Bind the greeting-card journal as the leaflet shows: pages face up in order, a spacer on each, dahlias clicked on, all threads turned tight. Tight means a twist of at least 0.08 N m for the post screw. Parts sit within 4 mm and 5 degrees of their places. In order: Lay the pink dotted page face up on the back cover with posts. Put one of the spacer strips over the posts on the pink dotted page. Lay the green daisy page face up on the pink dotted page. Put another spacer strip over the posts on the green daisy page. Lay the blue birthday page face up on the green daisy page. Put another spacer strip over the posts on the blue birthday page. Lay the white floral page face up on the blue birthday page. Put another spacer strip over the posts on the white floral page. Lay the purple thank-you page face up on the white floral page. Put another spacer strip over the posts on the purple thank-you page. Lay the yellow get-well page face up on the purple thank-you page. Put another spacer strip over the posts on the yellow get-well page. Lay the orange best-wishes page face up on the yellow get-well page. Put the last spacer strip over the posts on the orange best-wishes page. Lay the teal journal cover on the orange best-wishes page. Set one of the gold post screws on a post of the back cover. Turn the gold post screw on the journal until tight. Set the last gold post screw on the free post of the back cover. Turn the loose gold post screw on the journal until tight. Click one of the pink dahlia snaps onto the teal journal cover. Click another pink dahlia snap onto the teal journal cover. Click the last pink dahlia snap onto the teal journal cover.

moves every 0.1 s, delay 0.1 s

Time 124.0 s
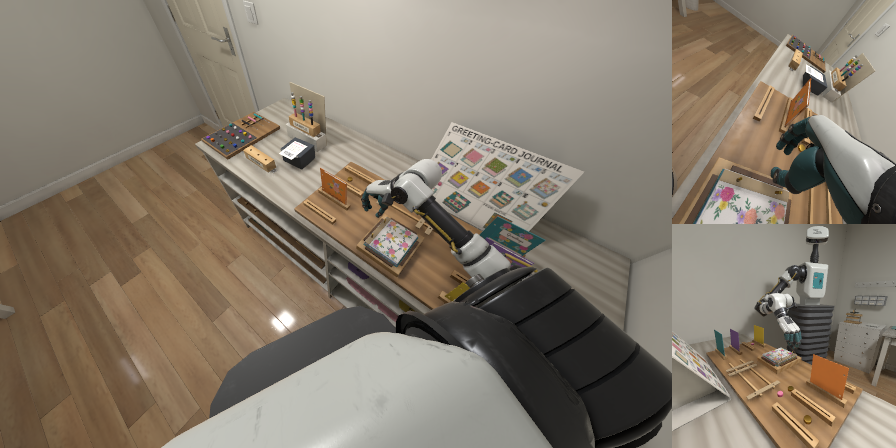C555 R530640368492599493435500576026t515526624i524568626m506568625r490540566l478539560e587607284 E475555

R460463532500518526500
R466469527500516523500
R479479517500510515500
hold
R498497500
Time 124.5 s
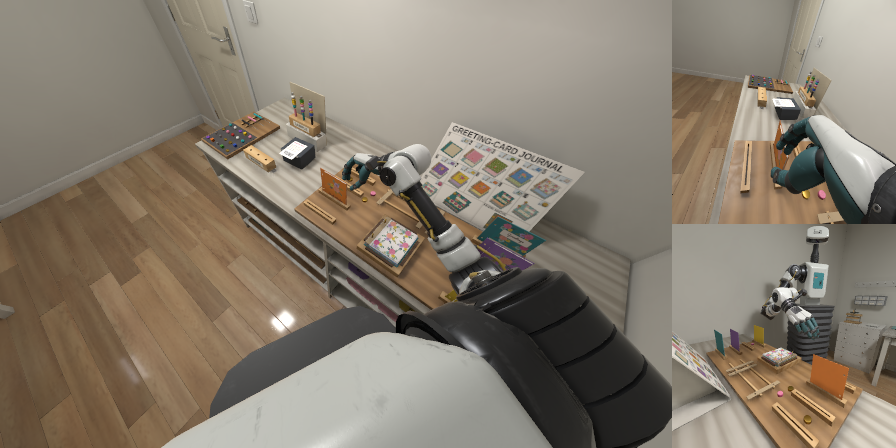C555 R513624382454589500463481591026t515526624i524568626m506568625r490540566l478539560e576612290 E475555

hold
hold
B500500498
B500500492
B500499482
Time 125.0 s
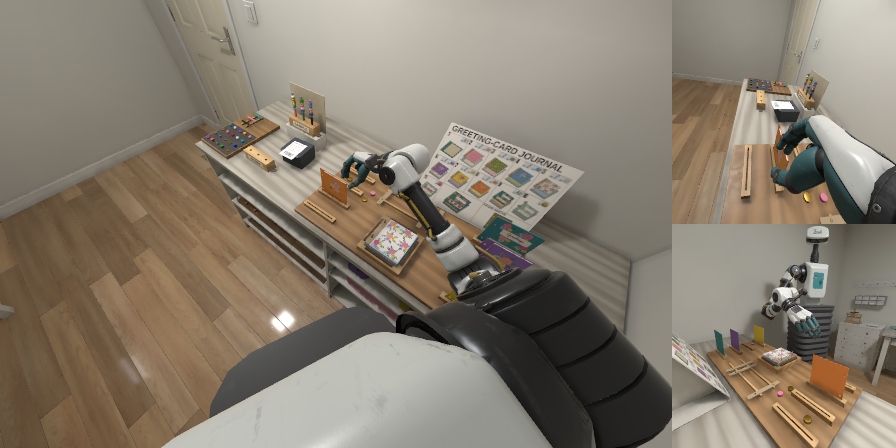C555 R512624382453589500463480591026t515526624i524568626m506568625r490540566l478539560e575612291 E475555

B499498472
B498498462
B498498454
B498497446
B498497438
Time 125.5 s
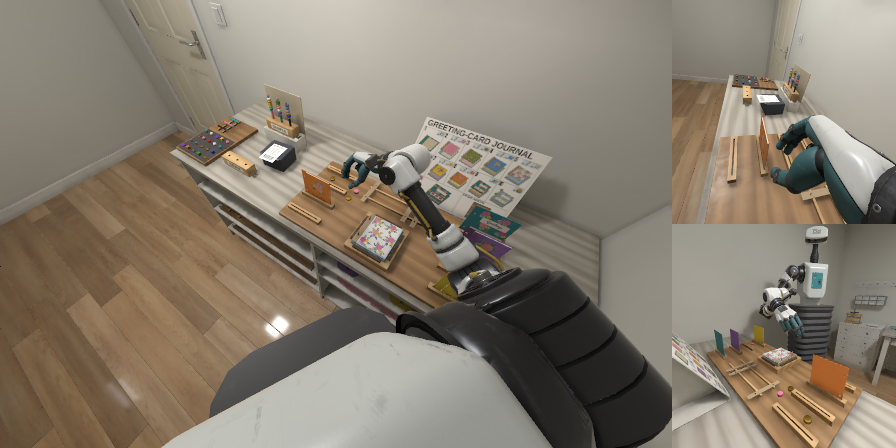C555 R512624382454589500463480591026t515526624i524568626m506568625r490540566l478539560e575612290 E475555

B498497431
B498497426
B497496423
B497496419
B497496417
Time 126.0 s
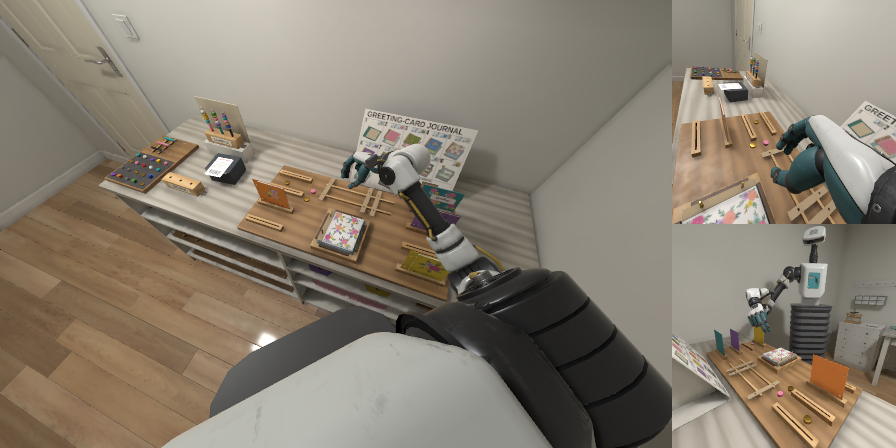C555 R512624382454589500463480591026t515526624i524568626m506568625r490540566l478539560e575612290 E475555

B497496415
B497496416
B497496416
B497496419
B497496422
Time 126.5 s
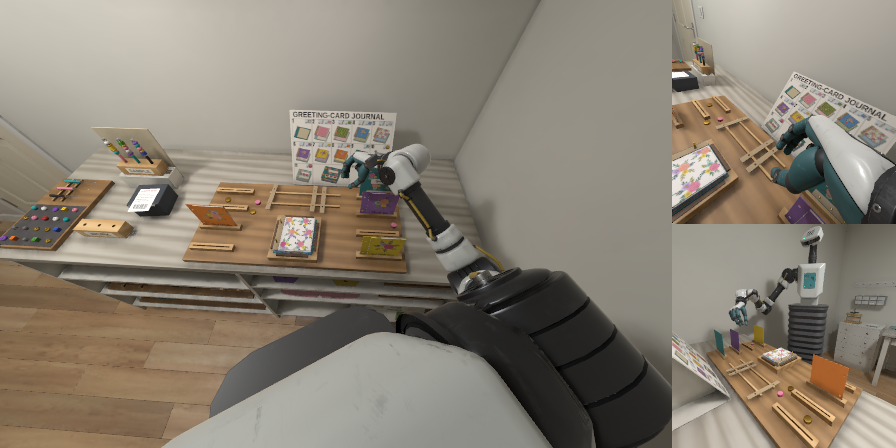C555 R512624382453589500463480591026t515526624i524568626m506568625r490540566l478539560e575612291 E475555

B498496427
B498497433
B498497440
B498498449
B498498456
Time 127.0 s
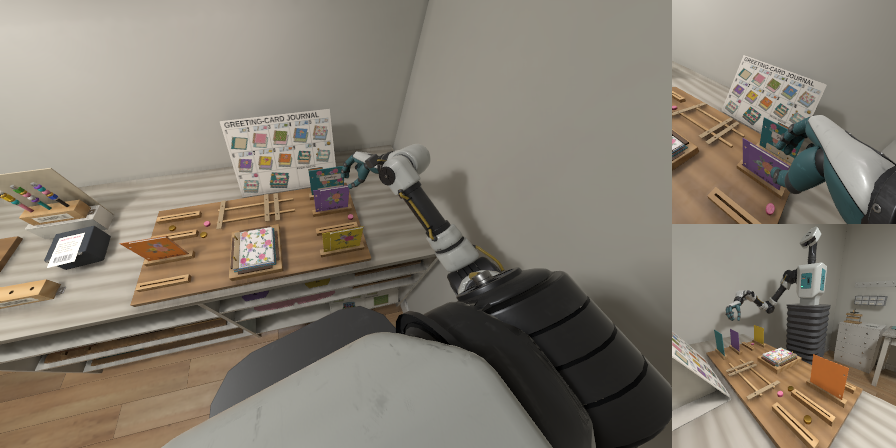C555 R512624382453588500463480591026t515526624i524568626m506568625r490540566l478539560e575612291 E475555

B499498465
R499499499 B499498475
B500499485
hold
hold
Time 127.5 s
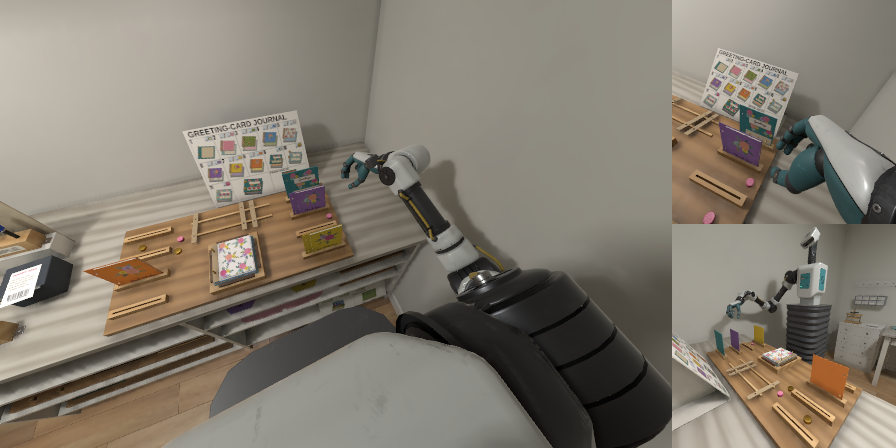C555 R512624382453588501463480591026t515526624i524568626m506568625r490540566l478539560e575612291 E475555

hold
hold
hold
R499499500500500501500
R494503505500503505500
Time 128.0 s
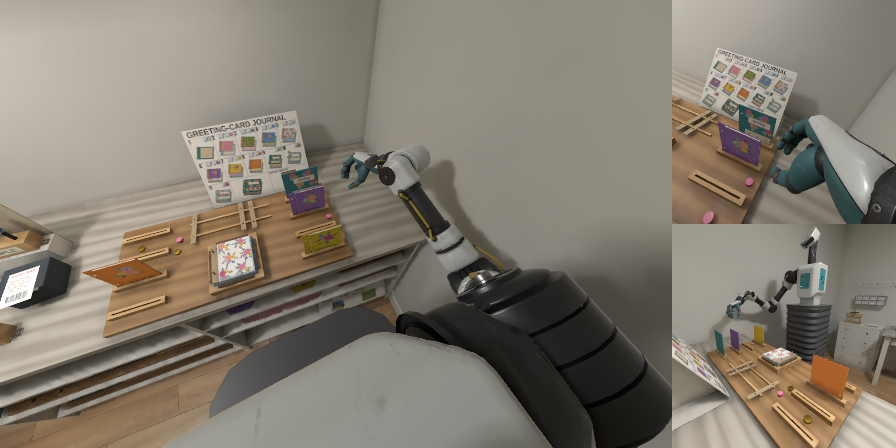C555 R512624382454589500463480591026t515526624i524568626m506568625r490540566l478539560e575612290 E475555

R487508511499506510500
R479514518499509515500
R475517522499511518500
R472520522499511519500
R473520518498510518500
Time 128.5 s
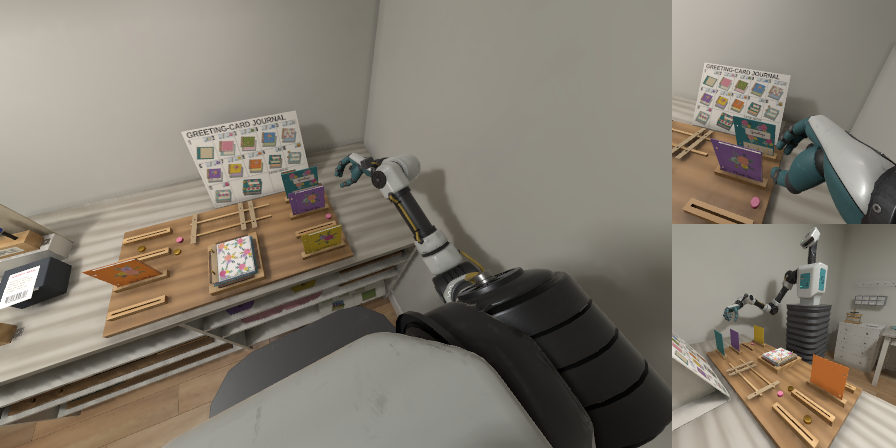C555 R505628389439579505476476594026t515526624i524568626m506568625r490540566l478539560e566617290 E475555

R476518511499508514500
R481516505499506510500
R489509501
hold
R499498499
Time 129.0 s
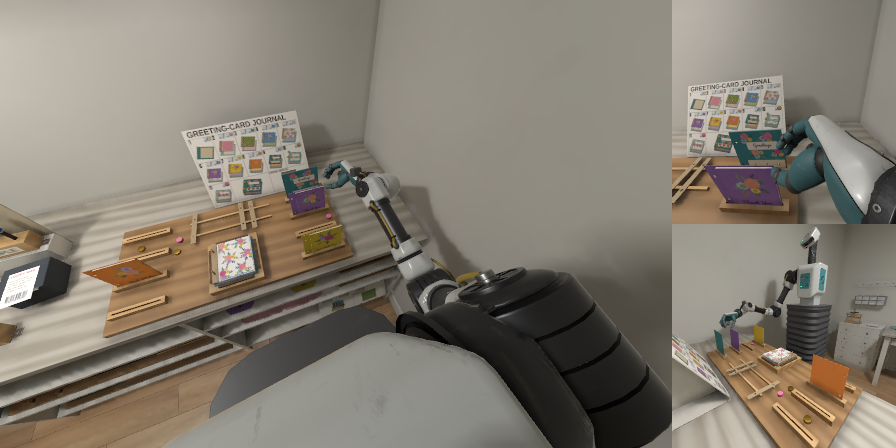C555 R495637395425565511493475596026t515526624i524568626m506568625r490540566l478539560e554621288 E475555

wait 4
R499498498
R500498498
hold
hold
hold
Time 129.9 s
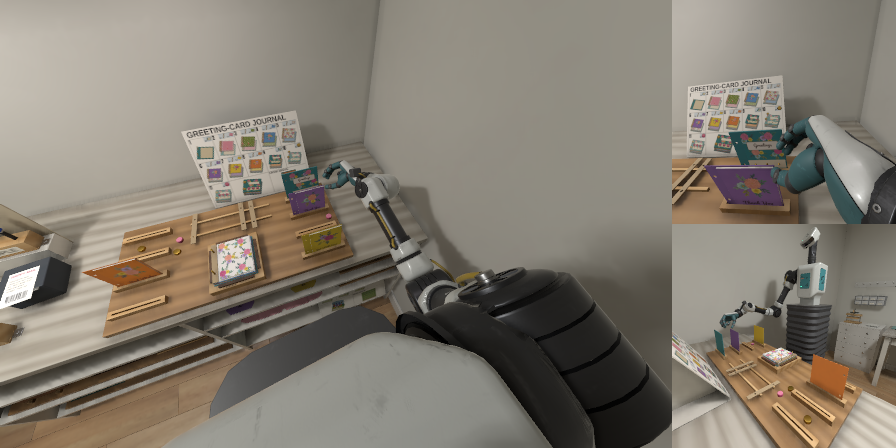C555 R495636395425565512493474596026t515526624i524568626m506568625r490540566l478539560e554621288 E475555

R492507495t500501500i500499500m500499500
R485514492501500501500t500506499i500497499m500497499l501500499
R481520489t500503500i500497500m500497500l501500500
R482518489502500501500t500507498i500496499m500497499r500500499l500500499
R486516488t500499500i500499500m500499500r499500500l500500501
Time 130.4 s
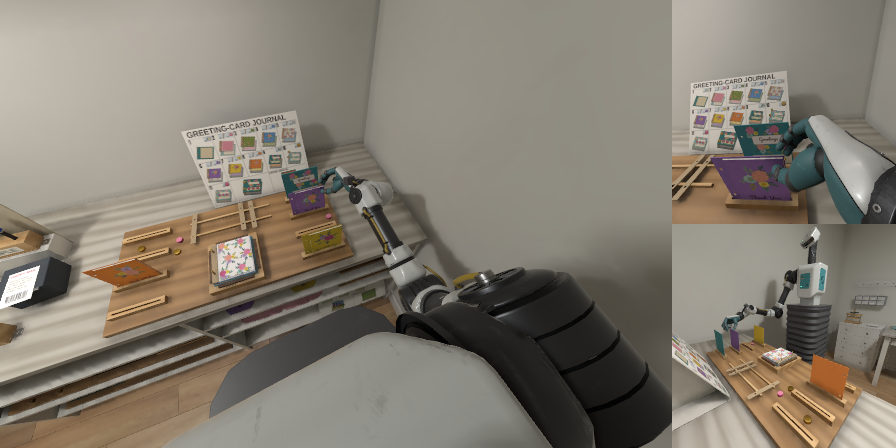C555 R490642392424564512493473596020t515530624i524565625m506565625r490540566l479539559e550623286 E475555

R491511488t500504499i500498499m500498499r500500499l500500499
R495505491t500497501i500502501m500501501r500500501l500500501
Rt500503500i500499500m500499500r500500499l500500499
Rt500497501i500500501m500500501r500500501l500500501
hold
hold
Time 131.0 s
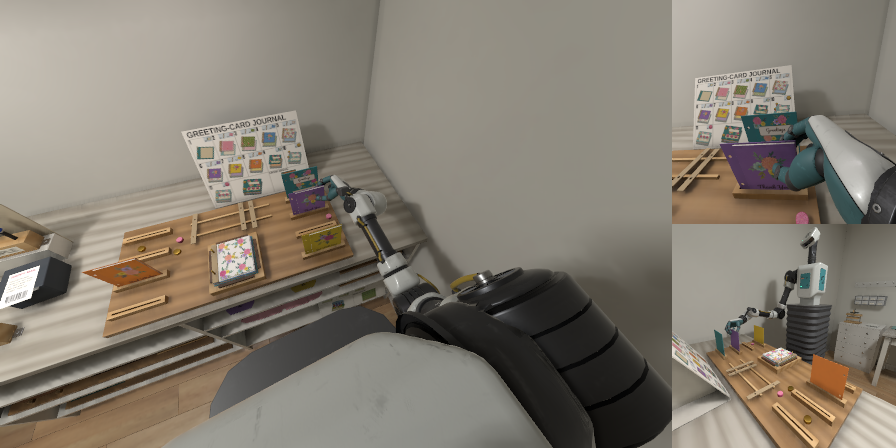C555 R487646389424564513493472596019t515531624i524564626m506565626r490540566l478539560e546625282 E475555

Rt500505500
Rt502516496
Rt503519494
Rt503519493
Rt503515493
Rt502513494
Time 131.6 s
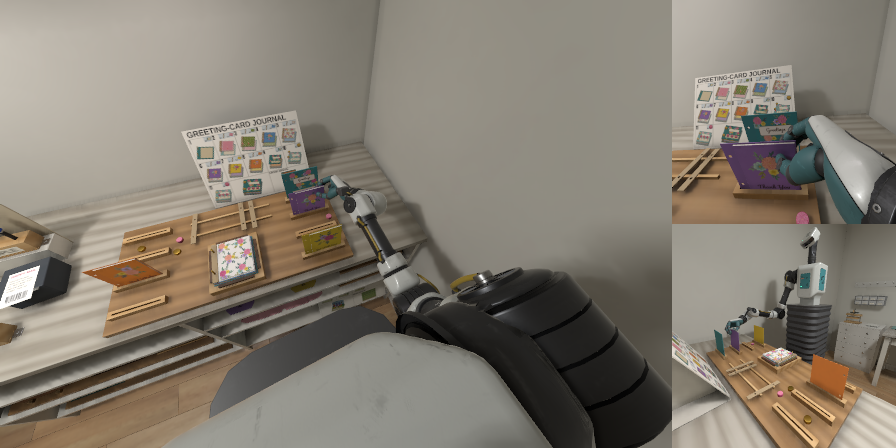C555 R487646389424564513493473596001t518548619i524564626m506565626r490540566l478539560e546625282 E475555

Rt502515491
Rt502514492i500498499
hold
Rt501511494i499496499
Ri499495499
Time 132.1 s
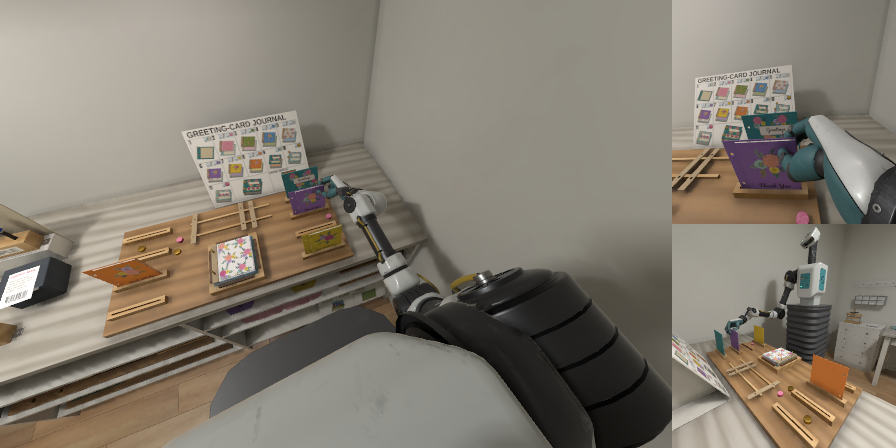C555 R487646389424564513493473596000t519555617i524568626m507567626r490540566l478539560e546625282 E475555

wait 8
R500487499
R500476499499500500500
R504467498495500501500
R509466496489501502500
R517469494481502504500
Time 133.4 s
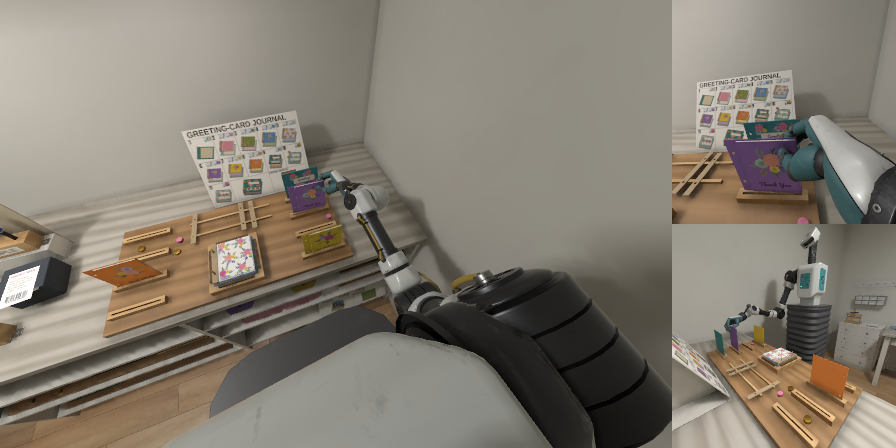C555 R487640388424564511493475597000t519555617i524568626m507568627r490540566l478539560e548625282 E475555

R523473492473503506500
R526478490468504507500
R527480488467505506500
R525482488469506505500
R521484489474506504500
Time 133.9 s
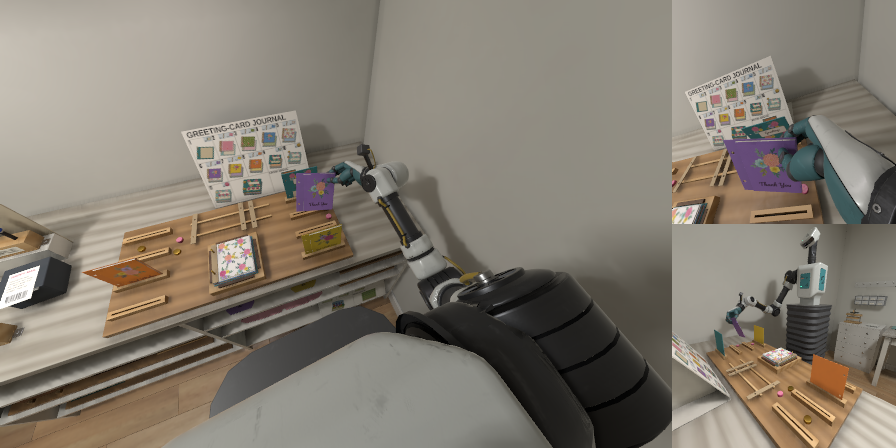C555 R498628384418556490500517599000t519556617i524568626m507568627r490540566l478539560e562619289 E475555

R512489493483504502500
hold
hold
R499499499500499500500
hold
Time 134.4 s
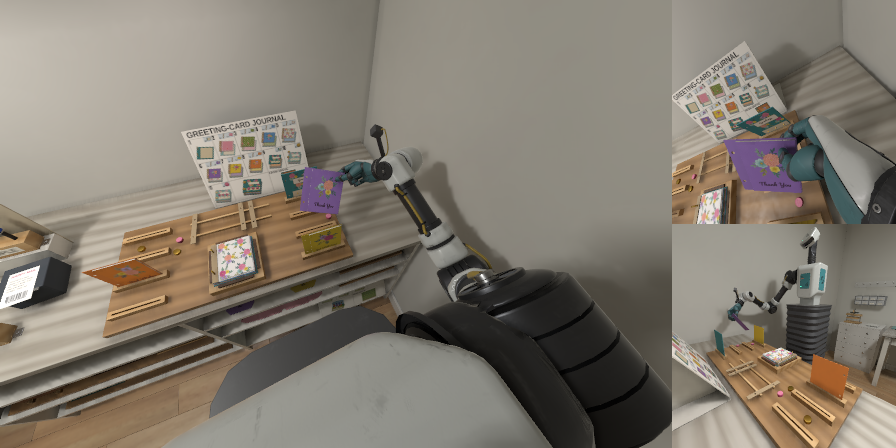C555 R503623381415550482504540591000t519556617i524568626m507568627r490540566l478539560e570613293 E475555

hold
hold
B500500502
B500500509
B500500520
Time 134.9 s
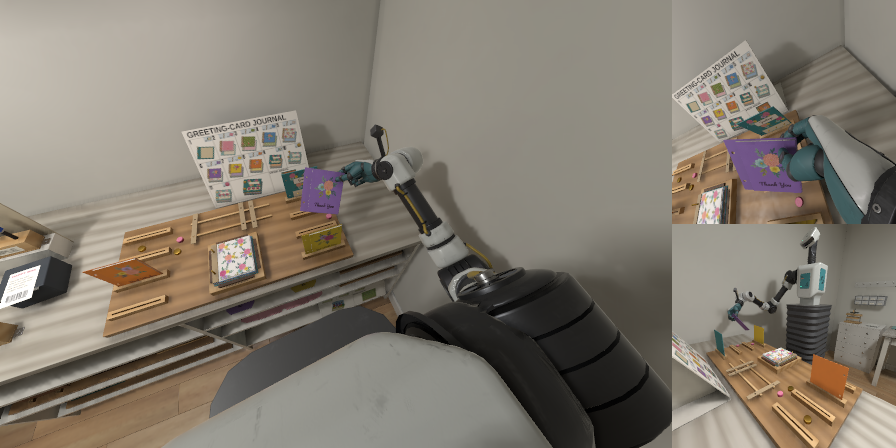C555 R503624381415549481503540591000t519556617i524568626m507568627r490540566l478539560e571613293 E475555

B500499532
B500499543
B500499552
B500499561
B500499568
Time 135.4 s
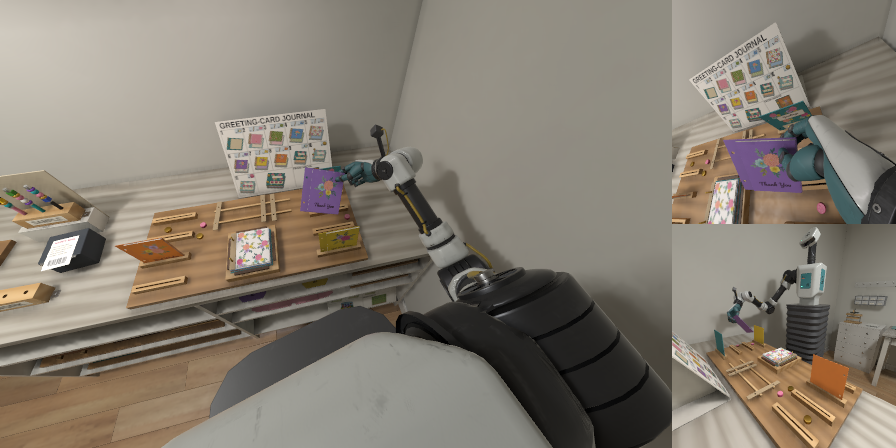C555 R503624381415549481503540591000t519556617i524568626m507568627r490540566l478539560e572613291 E475555

B499499574
B499499578
B500499581
B500499583
B500498582
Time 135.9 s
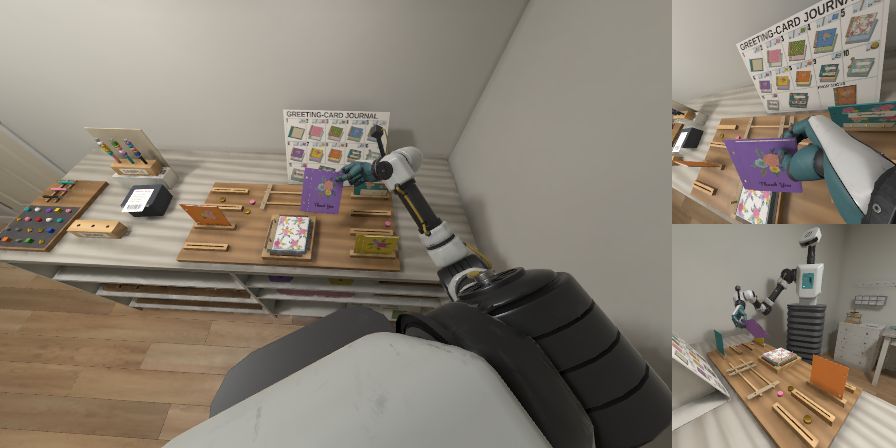C555 R503623381415549481503540591000t519556617i524568626m507568627r490540566l478539560e572613291 E475555

B500498581
B500499578
B500499573
B500499566
B499499559
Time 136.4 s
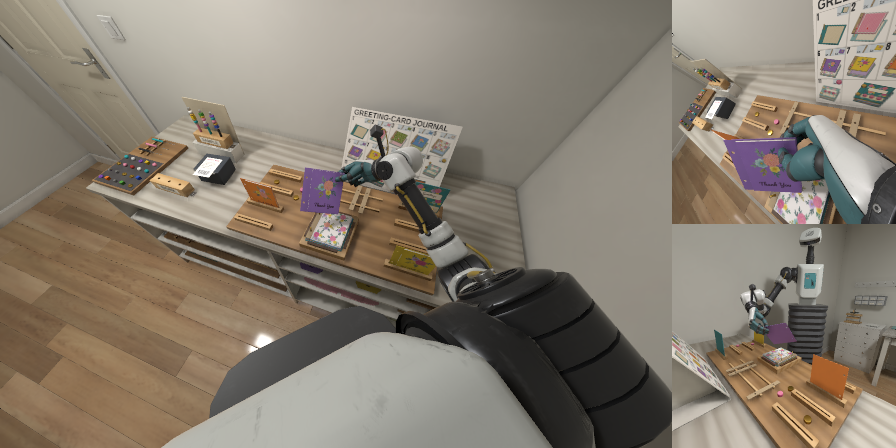C555 R503624381415549481503540591000t519556617i524568626m507568627r490540566l478539560e572613291 E475555

B499499550
B500499541
B500500530
B500500519
R499498499
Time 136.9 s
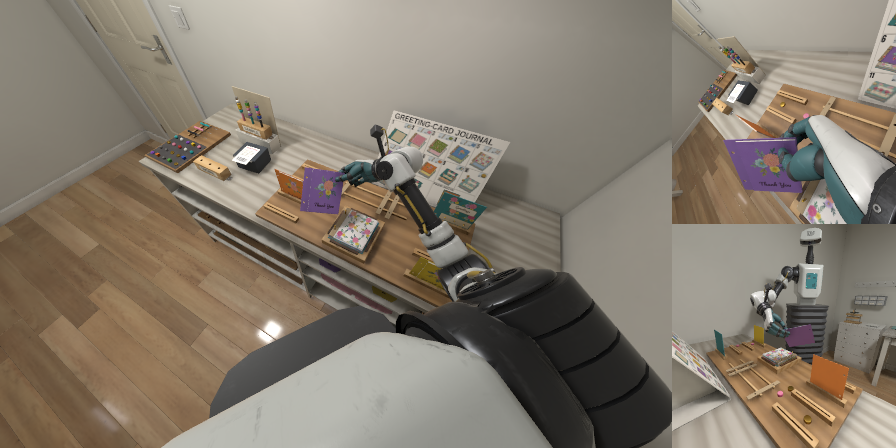C555 R503624381415549481503540591000t519556617i524568626m507568627r490540566l478539560e571613292 E475555

hold
hold
R506502496494502499500 B500500500
R513506494487505498500
R521511491480508497500
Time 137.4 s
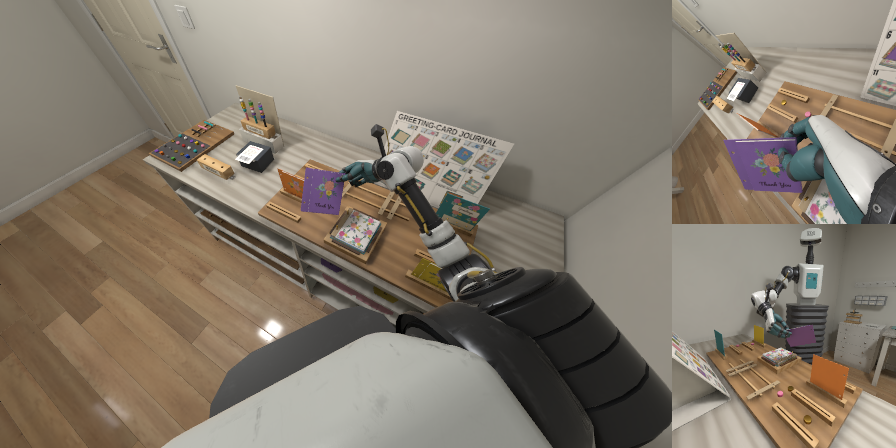C555 R505624380415549480505544589000t519556617i524568626m507568627r490540566l478539560e571613293 E475555

R526513489475510497500
R530515487471512497500
R532515486470513496500
R533516485470513495500
R533517484470513495500
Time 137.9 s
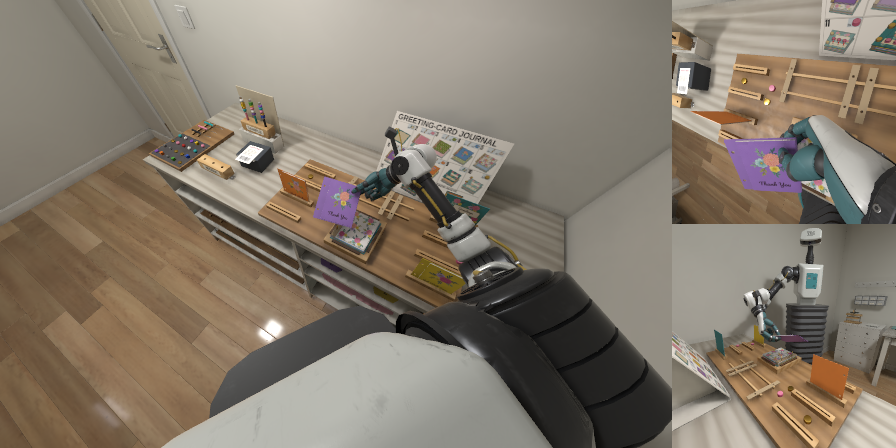C555 R518631374413543476522577560000t519556617i524568626m507568627r490540566l478539560e580607294 E475555

R532518485471514495500
R530519485473514495500
R524521487477511496500
R518524490483508497500
R509525494490505498500
